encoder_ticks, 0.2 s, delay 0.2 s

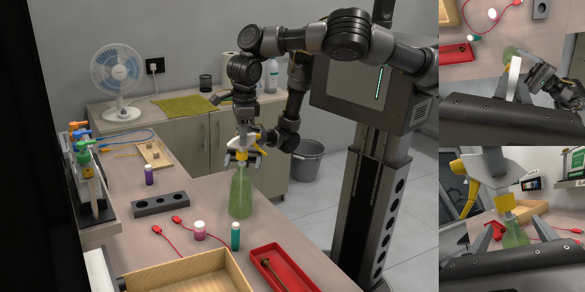R joints 0 6 2 119 -46 -16 -155, 519 -102 167, 74 67 0, 67 -74 0, 83. L joints 116 -19 -113 65 -71 35 142, 522 -100 264, 0 0 -100, -54 -84 0, 17. Torso joints 802. Base. Camera 1196 639 752, -56 -70 -45, -78 62 0
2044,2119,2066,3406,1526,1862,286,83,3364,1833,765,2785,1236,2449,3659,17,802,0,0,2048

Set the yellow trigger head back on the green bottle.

2044,2119,2065,3406,1526,1862,286,83,3355,1837,766,2791,1240,2436,3664,12,802,0,0,2048
